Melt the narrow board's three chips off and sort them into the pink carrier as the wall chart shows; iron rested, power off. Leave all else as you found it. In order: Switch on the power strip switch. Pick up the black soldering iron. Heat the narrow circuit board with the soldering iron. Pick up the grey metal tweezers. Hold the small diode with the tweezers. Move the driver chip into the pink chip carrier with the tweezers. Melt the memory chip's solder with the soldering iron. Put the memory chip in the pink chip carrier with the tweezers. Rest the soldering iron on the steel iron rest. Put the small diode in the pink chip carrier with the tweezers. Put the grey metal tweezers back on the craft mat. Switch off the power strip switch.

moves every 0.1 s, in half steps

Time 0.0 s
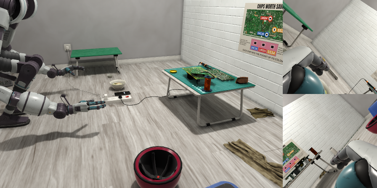C524 R419664591572508569570482430119t521486652i530630654m506630655e272609542 L344654749592513463462515409119t521513652i530370654m506370654e196591716

hold
Lt509496502i500496498m500499500
Lt546468501i502482492m500489498
Lt572431484i504471484m500472494
Lt564399459i506464476m500457485
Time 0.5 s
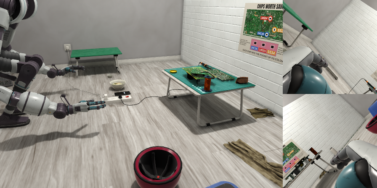C524 R419664591572508569570482430119t521486652i530630654m506630655e272609542 L344654749592513463462515409111t565487653i532354646m506358653e196591716

Lt517391442i506470474m501454475
Lt481419452m501469478
Lt476459476i502493493m500489490
Lt486489495i499500500m500502501
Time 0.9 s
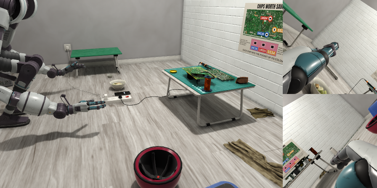C524 R419664591572508569570482430119t521486652i530630654m506630655e272609542 L344654749592513463462515409036t580377594i537328626m506313629e196591716

Lt496509508i491528521m499529519
Lt491527515i489570531m499592518
Lt477544514i491597524m502622476
Lt462554501i496577508m503596449
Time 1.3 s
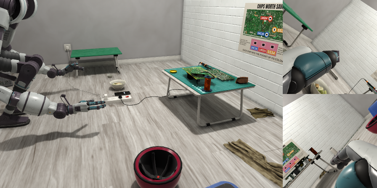C524 R419664591572508569570482430119t521486652i530630654m506630655e272609542 L344654749592513463462515409000t567398608i526394659m505403649e196591716

Lt465544493m503543450
Lt476529494i500512497
Lt487513494i501505499m500503491
Li501504498m501501493
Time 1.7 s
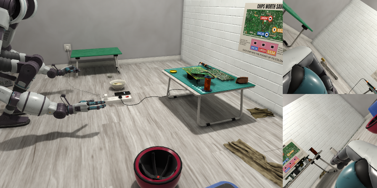C524 R419664591572508569570482430119t521486652i530630654m506630655e272609542 L344654749592513463462515409000t534445605i525436655m508446598e196591716

Ri499500500m500498500 Lt497500497i501505499
Ri497500500m500476498 Lt498500498
Ri494500500m501446482 Li500503499
Ri493500499m502432454 Li500501500
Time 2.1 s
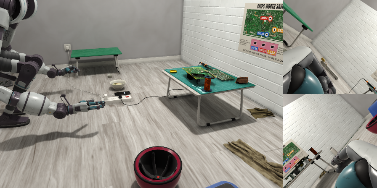C524 R419664591572508569570482430110t521486652i527630653m506605651e272609542 L344654749592513463462515409000t530445601i526441653m509446593e196591716

Rm502449448 Lt500500499
Rm502477461
hold
Rm501498492 Li500501500
